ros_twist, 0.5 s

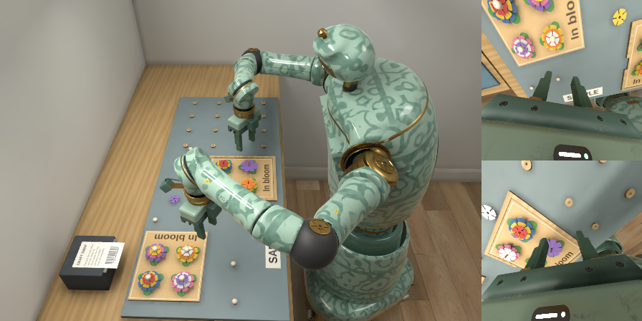R 446 -77 80, -2 0 -100, -63 -78 1, 54. L 532 319 140, -3 -2 -100, -48 -88 3, 39. Base. Camera 407 907 924, 4 -73 -68, -100 -4 -2

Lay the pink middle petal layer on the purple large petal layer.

right_twist: {linear: {x: 0.016, y: -0.223, z: -0.001}, angular: {x: 0.01, y: -0.01, z: 0.11}}
right_gripper: {position: 0.054}
left_twist: {linear: {x: 0.000, y: 0.000, z: 0.000}, angular: {x: 0.00, y: 0.00, z: 0.00}}
left_gripper: {position: 0.039}
cmd_vel: {linear: {x: 0.000, y: 0.000}, angular: {z: 0.000}}
